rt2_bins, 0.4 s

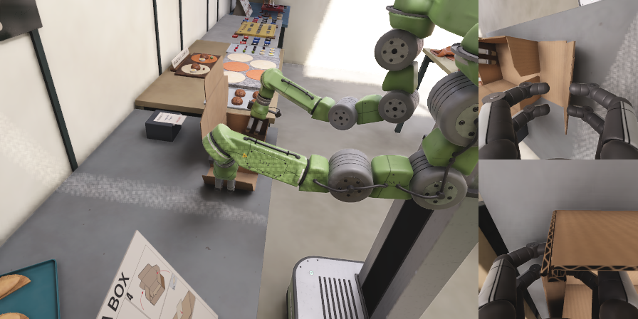R 484 -406 12, 23 -3 -97, 5 100 -2, 4, tips 18 -11 130, 18 9 130, -18 8 129, -18 -13 130. L 536 -11 78, -4 -56 -83, 7 82 -56, 26, tips 19 22 129, 18 -20 129, -18 -20 129, -18 21 129. Base. Camera 471 764 697, 4 -81 -58, -99 -9 7

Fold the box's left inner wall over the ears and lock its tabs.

0 128 128 128 128 128 128 255 128 128 128 128 128 128 128 128 128 128 128 128 126 105 123 143 126 128 226 128 125 127 128 132 127 128 133 127 128 124 127 128 128 128
